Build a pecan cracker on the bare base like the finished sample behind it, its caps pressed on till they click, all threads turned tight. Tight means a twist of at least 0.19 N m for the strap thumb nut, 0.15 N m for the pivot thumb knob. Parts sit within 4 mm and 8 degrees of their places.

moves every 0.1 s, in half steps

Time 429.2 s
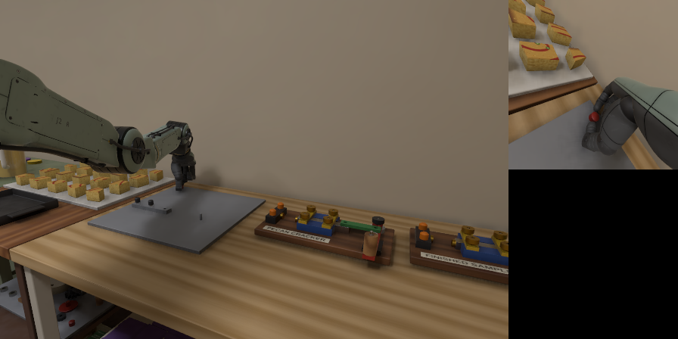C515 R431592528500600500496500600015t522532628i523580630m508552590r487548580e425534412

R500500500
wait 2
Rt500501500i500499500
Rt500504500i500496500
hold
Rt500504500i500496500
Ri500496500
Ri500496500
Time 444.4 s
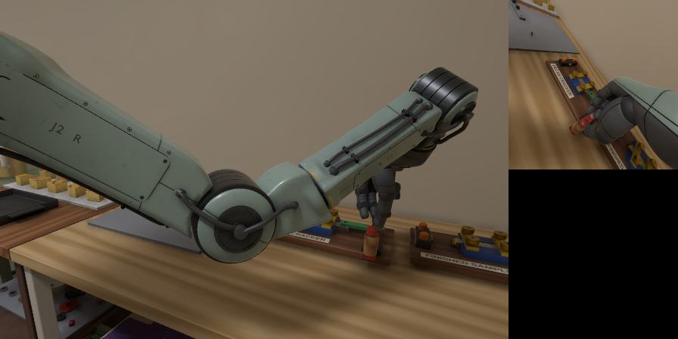C515 R560563394500600500495500600023t520535648i530577650m508577649r487548580e491541342

R483494509
R461494521500502500500
R438496535500504500500
R420498545500504500500
R407500550500504500500
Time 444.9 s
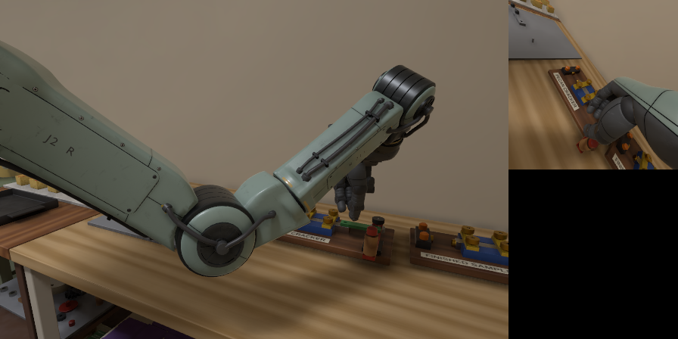C515 R547562401501600500498500600023t520535648i530577650m508577649r487548580e484549346

R404502553499504501500
R404500553500506503500
R404500553
R404500553500504500500
R404500553500506500500
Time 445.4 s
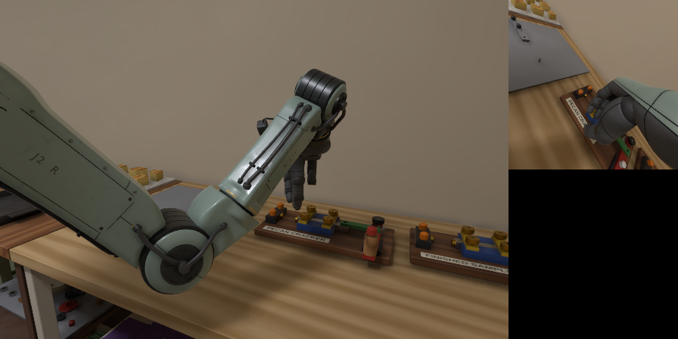C515 R521562416501600500503500600023t520535648i530577650m508577649r487548580e468560352

R404500553
R404500553500504503500
R404500553500506503500
R406500551
R406500551500504500500
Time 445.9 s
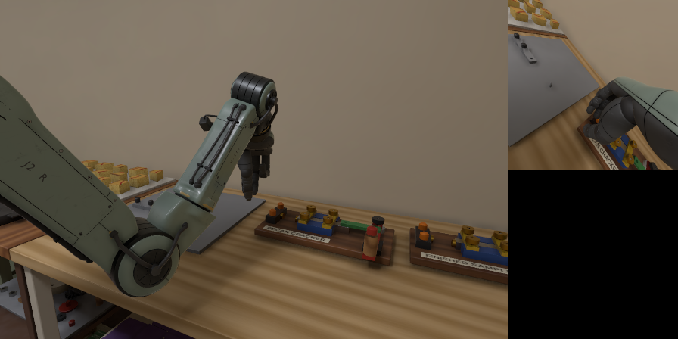C515 R494562431500600500507500600023t520535648i530577650m508577649r487548580e453566359

R404500553500506500500
R404500553501504501500
R404500553501504501500
R404500553501504501500
R404500553500504500500
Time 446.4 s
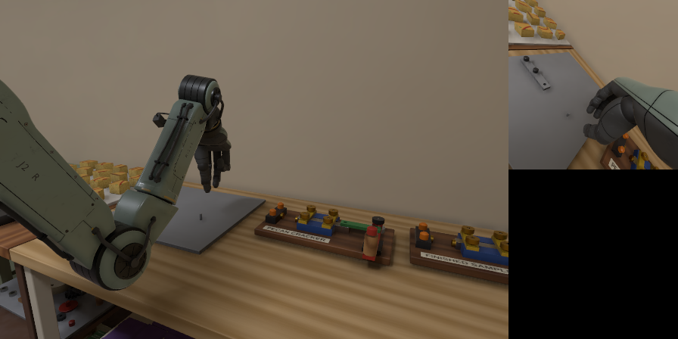C515 R470562444500600500512500599023t520535648i530577650m508577649r487548580e439568365

R406500551500506500500
R406500551501506501500
R404500553501504501500
R404500553500504500500
R404502553500504500500
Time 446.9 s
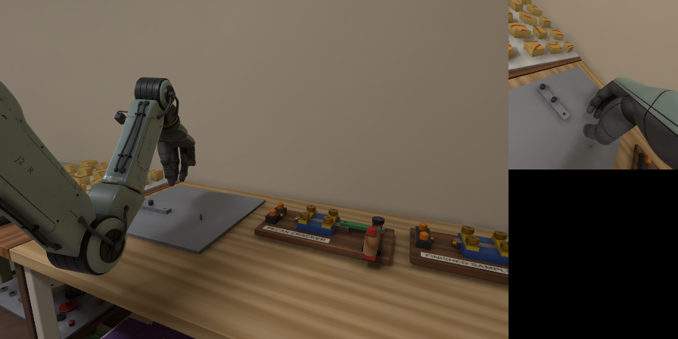C515 R441562461500600499517501598023t520535648i530577650m508577649r487548580e426567373

R407510550501504501500
R414522545501504501500
R433536536503504500500
R456546524
R478550512
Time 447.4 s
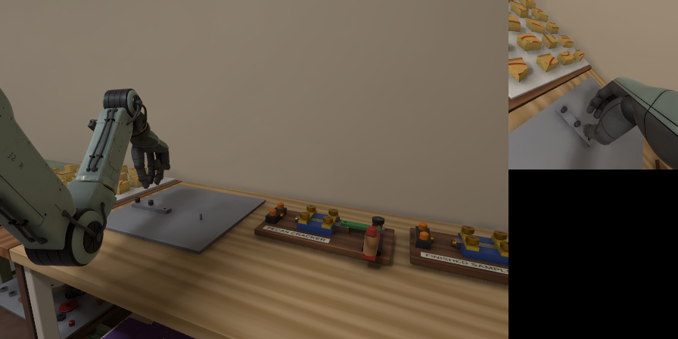C515 R421568471501600500521500598023t520535648i530577650m508577649r487548580e415566375

R494548503
R500538500
R501526499
hold
hold
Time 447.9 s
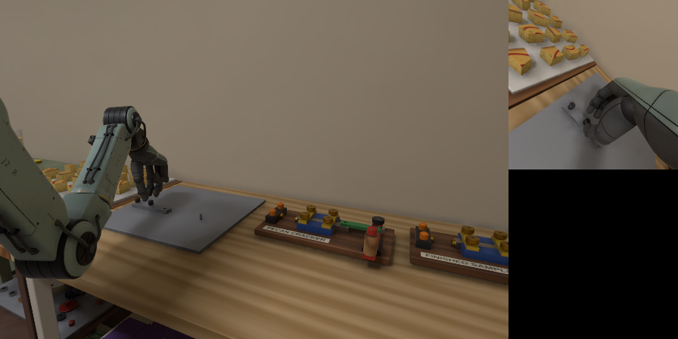C515 R420578472500600500521500598023t520535648i530577650m508577649r487548580e415569370

hold
R500500500
R500502500
R501508501
R501512501
R500516500
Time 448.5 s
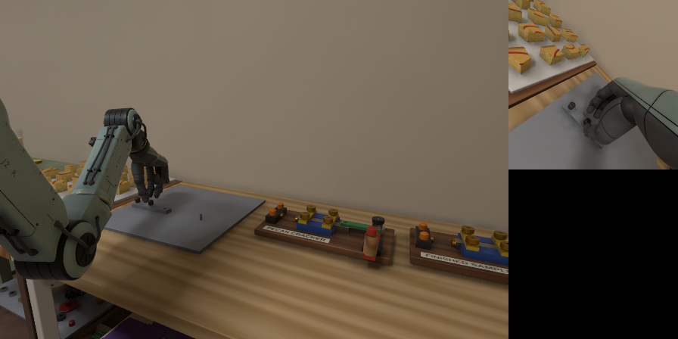C515 R420580473500600500521500598023t520535648i530577650m508577649r487548580e415569370

R500518500499502501500
R500516500
R500510500500500500500
R501506499
hold
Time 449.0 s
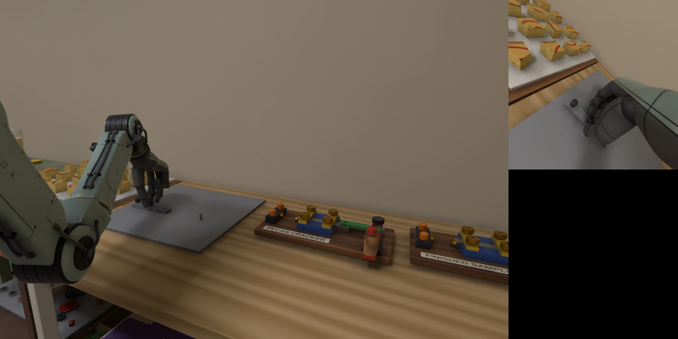C515 R420583473500600500521500598023t520535648i530577650m508577649r487548580e415570368

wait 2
Ri500499500m500499500
Rt500503500i500496500m500496500
hold
Ri500496500m500496500
Rt500503500i500496500m500496500
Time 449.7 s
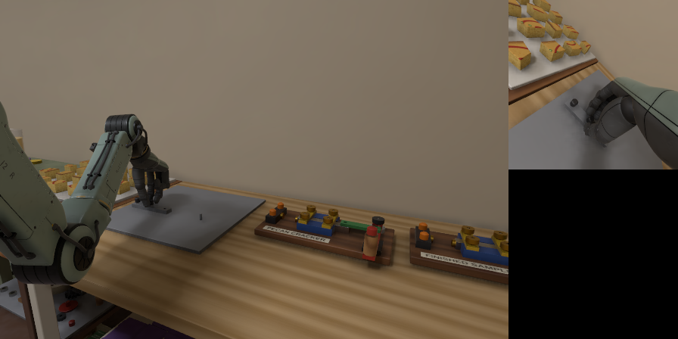C515 R420583473500600500521500598016t520538648i530572650m508572650r487548580e415570368

Ri500496500m500496500
Rt500503500i500496500m500496500
Ri500496500m500496500
Rt500503500i500495500m500495500
Rt500501500i500499500m500499500r500500499
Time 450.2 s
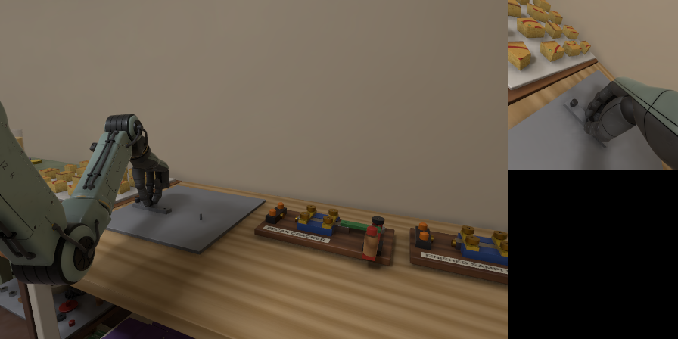C515 R420583473500600500521500598008t520540649i531567650m508567650r487548580e415570368

Rt500507498i499498498m500498498r500500497
Rt501512496i499496498m500496497r500500496
Rr500500496
Rt501511497i499494498m500494498r500500497
Rr500500497
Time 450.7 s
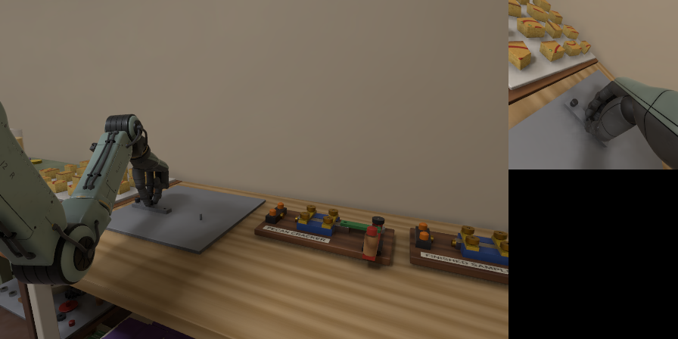C515 R420583473500600500521500598006t520542648i531568650m508567650r487549575e415570368

Rr500500497
Rm499494497r500501497
R500498500r500501497
R500488500
R500474500r500501497
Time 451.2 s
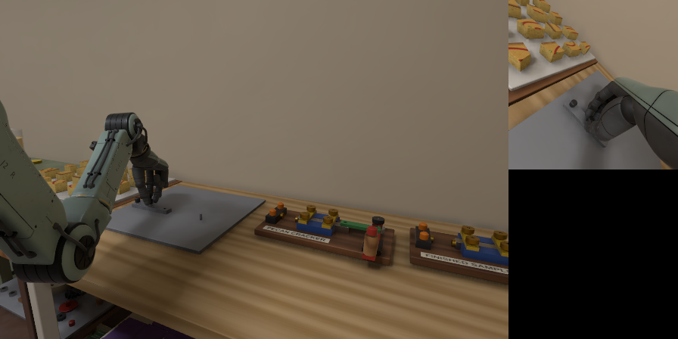C515 R420581473500600500521500598006t520542648i531568650m508567649r487550570e415570369

R506456497
R517444494
R542444487r500501499
R567452478
R588470470
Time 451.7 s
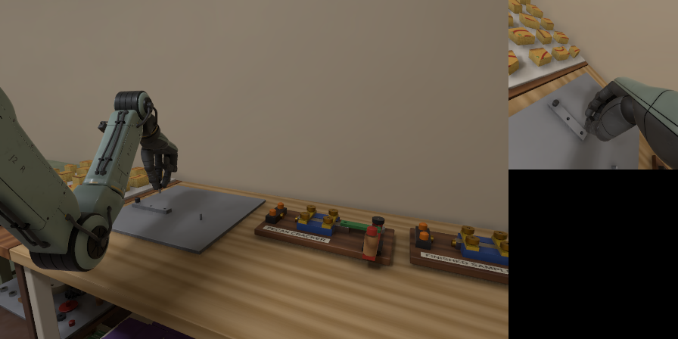C515 R431568469500600500521500598006t520542648i531568650m508567649r487551568e419567374

R599486467
R603496465
R605500467
R603500465
R605500464
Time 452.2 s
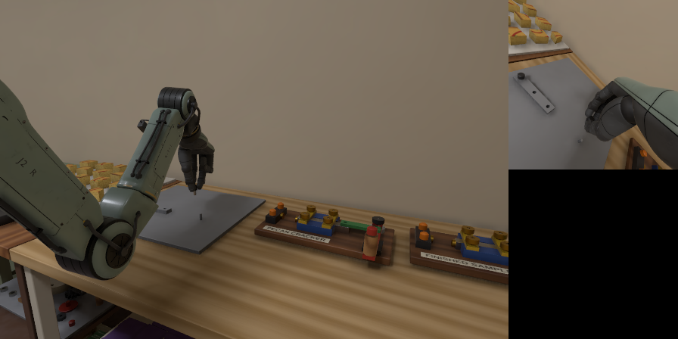C515 R460567459499600500521500598006t520542648i531568650m508567649r487551568e432567370

R605500464
R603500465
R603500465
R603500465
R603500465
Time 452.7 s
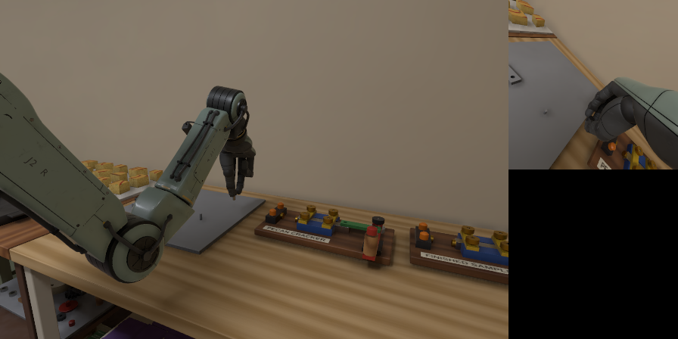C515 R489567449499600500521500598006t520542648i531568650m508567649r487551568e446565366

R603498465
R603500465
R603500465
R603500465
R603498465
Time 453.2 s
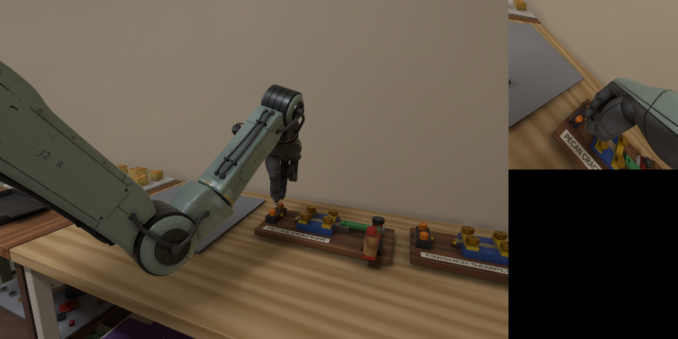C515 R515567440499600500521500598006t520542648i531568650m508567649r487551568e461559363

R603500465500500497500
R603500465
R603498465
R605498464
R605500464
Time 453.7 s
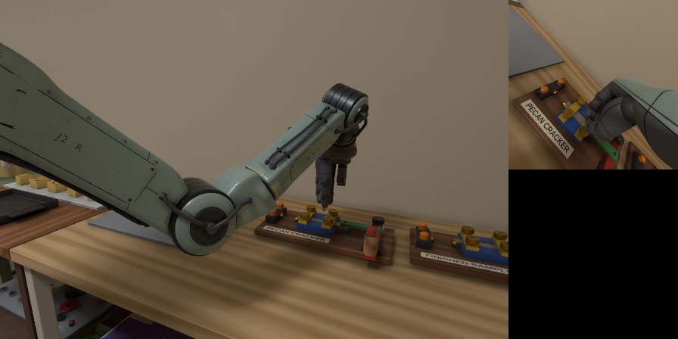C515 R547567428500600500521500598006t520542648i531568650m508567649r487551568e477549359

R603500465
R599498467
R592498468
R573504475
R550508484
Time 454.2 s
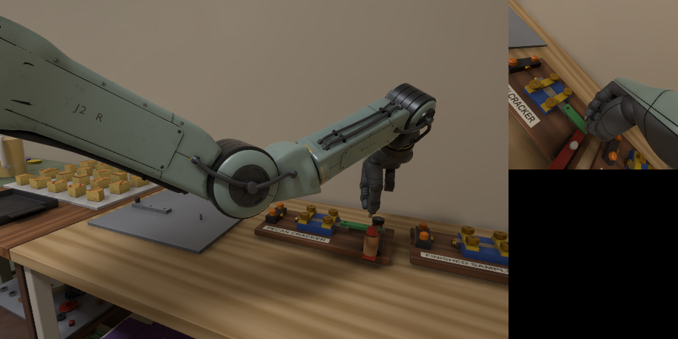C515 R571568420499600500521500598006t520542648i531568650m508567649r487551568e493533356

R525514493
R507518498
R501516501
R500512500
hold
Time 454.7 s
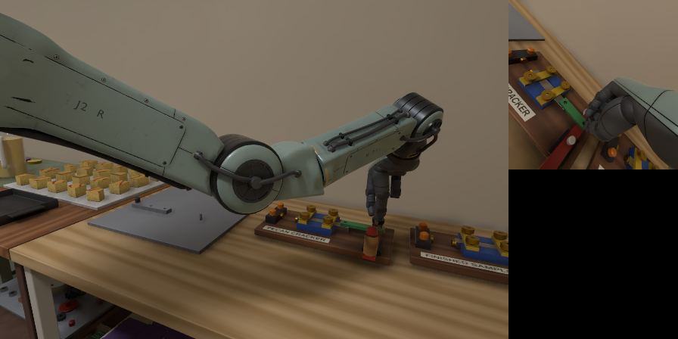C515 R573572419500600500521500598006t520542648i531568650m508567649r487551568e494531355

R499502501
hold
hold
R500504503496500502500
R502506504492500503500
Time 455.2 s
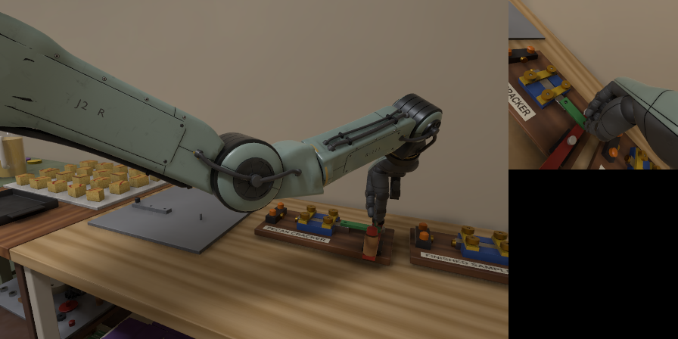C515 R573573420499600498521503598006t520542648i531568650m508567649r487551568e494531356

R502508504493500502500
R500510503
R499510501497500500500
R500506500
R500502500
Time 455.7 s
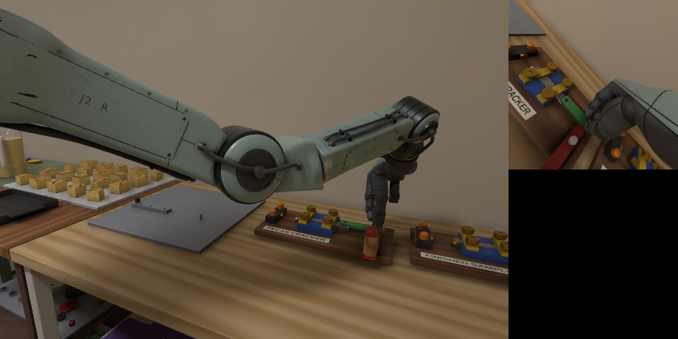C515 R573575420499600494521506598006t520542648i531568650m508567649r487551568e495528358

hold
hold
R500502500
R500506500
R500510500
R499510499
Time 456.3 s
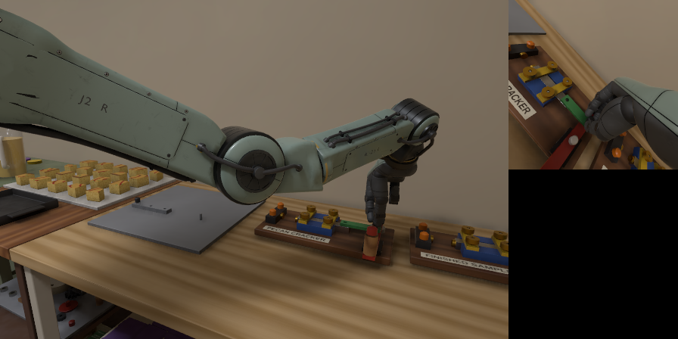C515 R573576420499600494521506598006t520542648i531568650m508567649r487551568e495528357

R499508499
R500506500
hold
hold
hold
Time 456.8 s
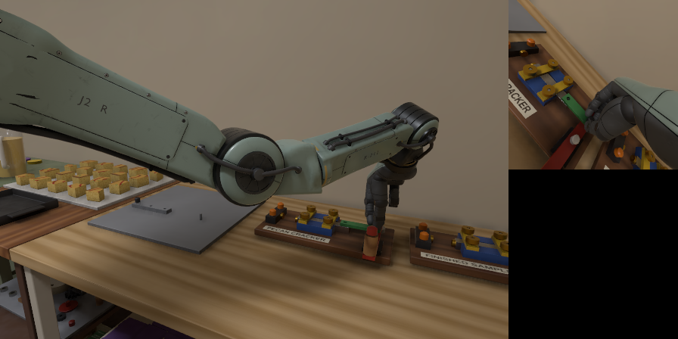C515 R573577420499600494521506598006t520542648i531568650m508567649r487551568e495529357

Rt500505499i499497499m500498499
Rt499500500i500499500m500499500
Rt500499500i500501500m500501500
hold
Ri500501500m500501500
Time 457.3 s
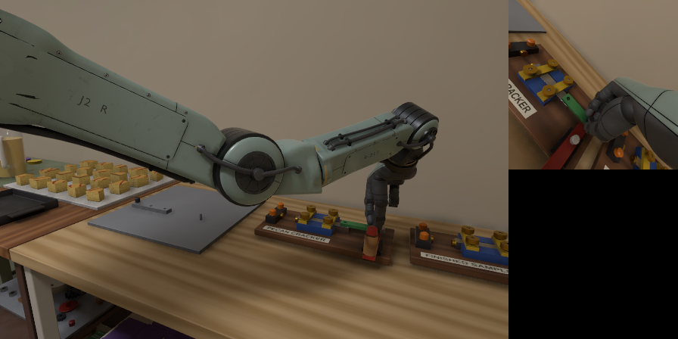C515 R573577420499600494521506598010t520540648i531569650m508568650r487551568e495529357

Rt500499500i500502500m500502500
Rt500496500i500505500m500505500
hold
Ri500504500m500505500r500499504
Rt500499500r500499506
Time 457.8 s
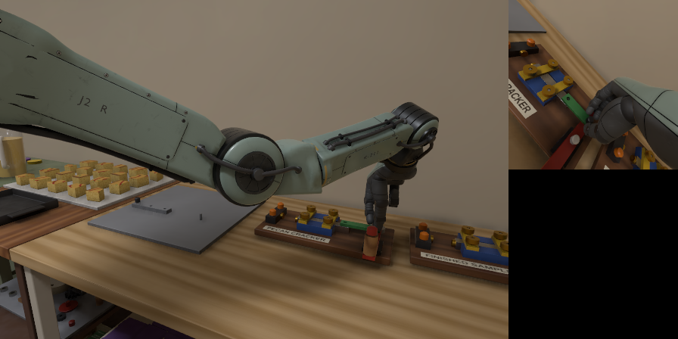C515 R573577420499600494521506598019t520537648i531575650m508574650r487550570e495529357

Rt500501500r500499506
Rr500499506
Rr500498505
Rr500499503
hold
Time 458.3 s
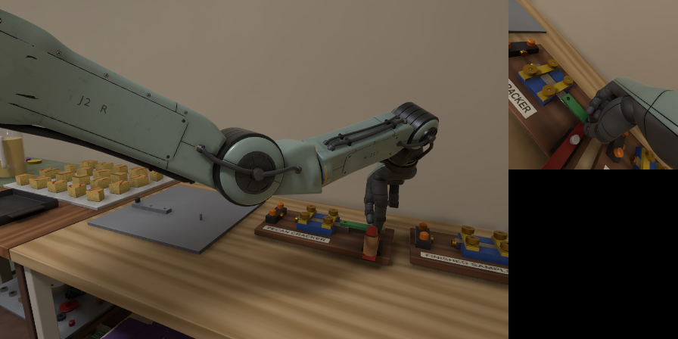C515 R573577420499600494521506598019t520537648i531575650m508575649r487548578e495529357

R500496500
R500490500
R500482500
R500480500t500499500r500500501
R500480500
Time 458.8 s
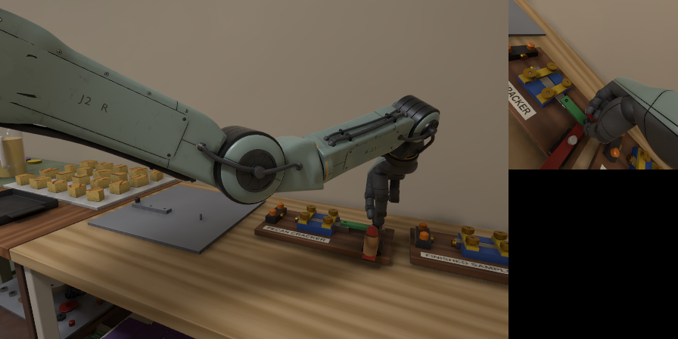C515 R573574420499600494521506598019t520537648i531575650m508575650r487549579e495528357

R500486500r500500501
R500492500r500500501
hold
hold
hold
R493496502t500499500i500502500m500501500
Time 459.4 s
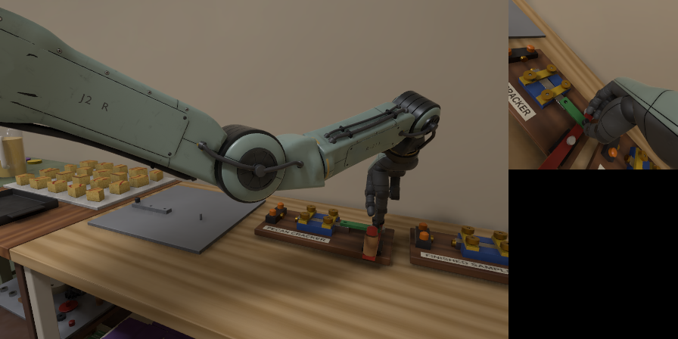C515 R573572420499600494521506598020t520537648i531575650m508575650r487549580e495528358

R483494506
R462494514500498500500i500501500m500501500
R440496521
R419498528500496500500
R405500532
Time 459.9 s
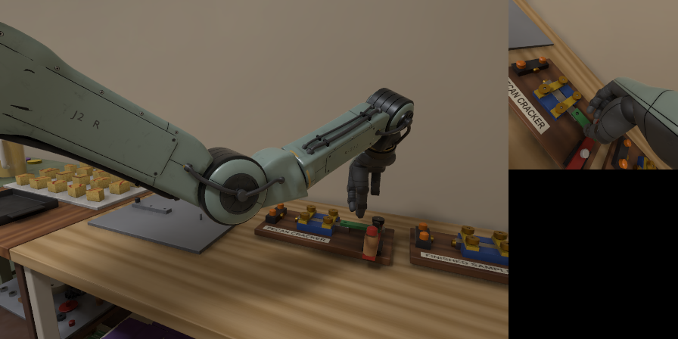C515 R560571424500600495519505598022t520536648i531577650m508576650r487549580e487538359

R399502535500496503500
R399502535500494503500
R399500535499494501500
R399500535499496501500
R401500536500496503500
